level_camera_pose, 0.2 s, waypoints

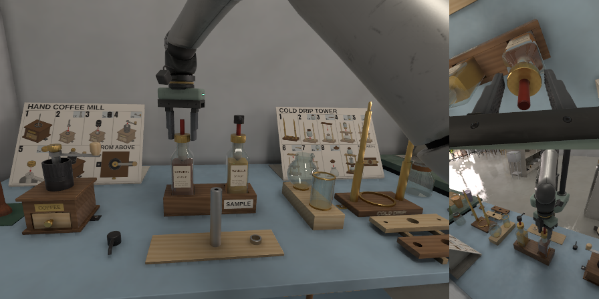R -108 126 635, 0 100 0, -98 0 19, 51. Base. Camera 337, 1 25 97, 100 -3 0
R473531409500600500402500519051 B500500500

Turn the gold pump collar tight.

R473531409500600499400500502051
